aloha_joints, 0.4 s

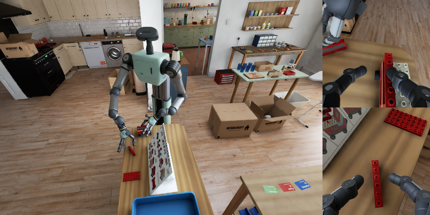R joints 41 10 -56 66 -45 -25 124, 603 114 883, 27 58 -77, 93 -37 5, 39, tips 0 -29 145, 23 102 130, 0 27 147, -23 102 130. L joints -25 9 9 122 -61 -30 106, 407 108 932, 54 -61 -58, -75 -66 0, 31, tips 0 26 146, 23 -103 129, 0 -23 146, -23 -103 129. Torso joints 874. Base. Camera 1130 754 1883, -68 -41 -61, -50 86 -3
[-0.429, 0.153, 0.160, 2.133, -1.070, -0.530, 1.856, 0.25, 0.000, 0.026, 0.146, 0.023, -0.103, 0.129, 0.000, -0.023, 0.146, -0.023, -0.103, 0.129, 0.720, 0.166, -0.981, 1.158, -0.784, -0.443, 2.162, 0.31, 0.000, -0.029, 0.145, 0.023, 0.102, 0.130, 0.000, 0.027, 0.147, -0.023, 0.102, 0.130, 0.874, 0.000, 0.000, 0.000]

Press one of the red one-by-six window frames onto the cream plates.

[-0.431, 0.151, 0.160, 2.132, -1.066, -0.532, 1.850, 0.23, 0.000, 0.023, 0.145, 0.023, -0.103, 0.129, 0.000, -0.023, 0.146, -0.023, -0.103, 0.128, 0.714, 0.164, -0.985, 1.144, -0.767, -0.432, 2.145, 0.31, 0.000, -0.030, 0.145, 0.023, 0.103, 0.129, 0.000, 0.027, 0.147, -0.023, 0.103, 0.129, 0.874, 0.000, 0.000, 0.000]
